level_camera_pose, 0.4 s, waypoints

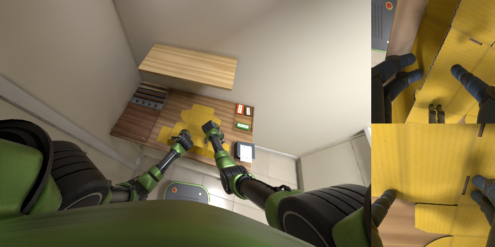R 216 964 372, -1 100 1, -99 -1 12, 106, tips 0 -62 145, 12 61 146, -12 61 146. L -5 907 352, 0 100 7, -1 -7 100, 44, tips 0 34 146, 12 -32 146, -12 -21 145. Base. Head 8 61. Camera 981, 0 87 48, 100 0 0
R554741343499600501401499512106t500500500i500500500m500500500 L499727338500600507499493600044t500500500i500500500m500500500 B500500500 E500500

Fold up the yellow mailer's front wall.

R554744342499600500401499511104t500501501i500499501m500499500 L496727329500600508498492600048i500499500m500491502
